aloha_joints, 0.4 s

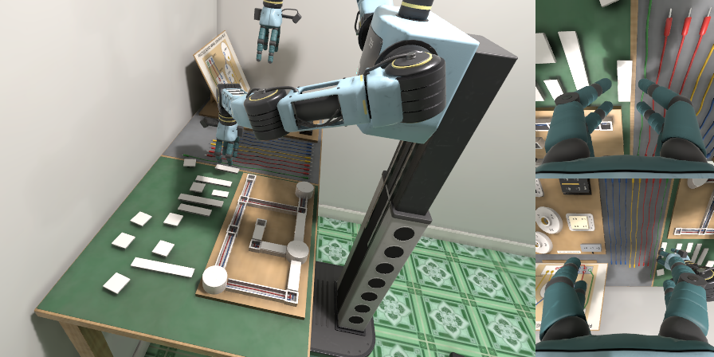R joints -17 128 26 121 -56 75 131, 390 -266 360, 0 0 -100, 0 100 0, 112, tips 19 -66 131, 19 66 131, -19 66 131, -19 -66 131. L joints 65 -5 -93 56 -110 76 -29, 467 -68 59, 0 0 -100, -5 -100 0, 34, tips 19 25 131, 19 -25 131, -19 -25 131, -19 25 131. Torso joints 812. Base. Camera 261 776 658, 6 -79 -62, -98 -15 10
[1.137, -0.087, -1.628, 0.976, -1.927, 1.321, -0.500, 0.30, 0.019, 0.025, 0.131, 0.019, -0.025, 0.131, -0.019, -0.025, 0.131, -0.019, 0.025, 0.131, -0.303, 2.240, 0.454, 2.116, -0.982, 1.312, 2.294, 1.00, 0.019, -0.066, 0.131, 0.019, 0.066, 0.131, -0.019, 0.066, 0.131, -0.019, -0.066, 0.131, 0.812, 0.000, 0.000, 0.000]

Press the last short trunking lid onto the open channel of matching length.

[1.107, -0.110, -1.643, 0.918, -1.939, 1.284, -0.519, 0.31, 0.019, 0.026, 0.131, 0.019, -0.025, 0.131, -0.019, -0.025, 0.131, -0.019, 0.025, 0.131, -0.303, 2.239, 0.454, 2.115, -0.982, 1.312, 2.293, 1.00, 0.019, -0.066, 0.131, 0.019, 0.066, 0.131, -0.019, 0.066, 0.131, -0.019, -0.066, 0.131, 0.812, 0.000, 0.000, 0.000]
